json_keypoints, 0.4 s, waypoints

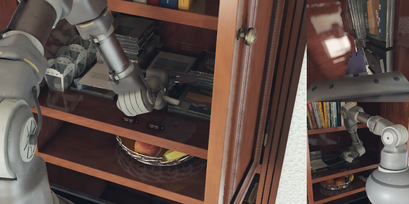R 660 -38 108, 94 0 -35, -35 0 -94, 0. Camera -406 -443 858, 75 32 -58, 39 -92 0
{"arm": {"points": [547.9, -38.5, 150.1, 663.8, -38.3, 117.6, 656.8, -38.2, 98.9]}}

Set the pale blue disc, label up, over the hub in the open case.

{"arm": {"points": [551.0, 43.0, 142.1, 667.3, 43.3, 110.6, 659.9, 43.3, 90.6]}}
